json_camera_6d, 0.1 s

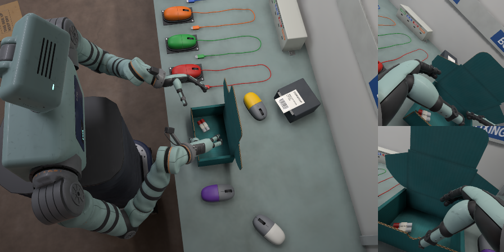R 52 41 1115, 8 -22 97, 99 -6 -10, 79, tips 13 -7 104, 18 85 105, 4 84 106. L 19 -100 1098, 66 75 -8, -67 54 -52, 81, tips 13 10 103, 18 -89 104, 3 -89 105. Base. Camera 1182, 0 -34 -94
{"right": {"position": [0.052, 0.041, 1.115], "rotation": [-0.074, -0.974, -0.213, 0.994, -0.055, -0.095], "gripper": 0.079, "thumb": [0.013, -0.007, 0.104], "index": [0.018, 0.085, 0.105], "middle": [0.004, 0.084, 0.106]}, "left": {"position": [0.019, -0.100, 1.098], "rotation": [0.345, -0.394, -0.852, -0.667, 0.536, -0.518], "gripper": 0.081, "thumb": [0.013, 0.010, 0.103], "index": [0.018, -0.089, 0.104], "middle": [0.003, -0.089, 0.105]}, "base": [0.000, 0.000, 0.000]}

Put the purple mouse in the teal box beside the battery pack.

{"right": {"position": [0.052, 0.073, 1.104], "rotation": [0.117, -0.957, -0.265, 0.969, 0.168, -0.179], "gripper": 0.079, "thumb": [0.013, -0.007, 0.104], "index": [0.018, 0.085, 0.105], "middle": [0.004, 0.085, 0.105]}, "left": {"position": [0.019, -0.099, 1.098], "rotation": [0.347, -0.393, -0.852, -0.666, 0.536, -0.519], "gripper": 0.081, "thumb": [0.013, 0.010, 0.103], "index": [0.018, -0.089, 0.104], "middle": [0.003, -0.089, 0.105]}, "base": [0.000, 0.000, -0.001]}
